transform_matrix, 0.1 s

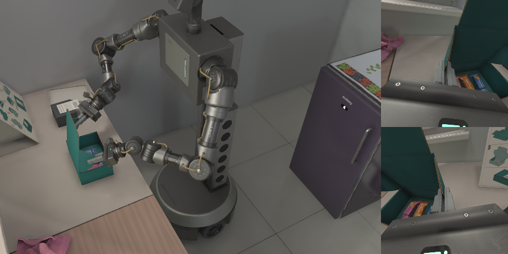R 600 -166 156, 90 26 -35, 30 -95 6, 4. L 614 88 155, 87 -35 -34, -40 -92 -7, 4. Base. Camera 854 1274 1457, -39 -61 -69, -86 51 3
right matrix: 0.313 0.296 0.902 0.600 0.160 -0.953 0.257 -0.166 0.936 0.063 -0.346 0.156; gripper: 0.004
left matrix: 0.289 -0.396 0.871 0.614 -0.195 -0.916 -0.351 0.088 0.937 -0.068 -0.342 0.155; gripper: 0.004
base: 0.000 0.000 0.000

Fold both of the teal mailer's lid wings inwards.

right matrix: 0.319 0.108 0.942 0.598 0.066 -0.994 0.091 -0.157 0.946 0.033 -0.324 0.154; gripper: 0.006
left matrix: 0.311 -0.213 0.926 0.611 -0.113 -0.976 -0.187 0.079 0.944 -0.046 -0.327 0.153; gripper: 0.001
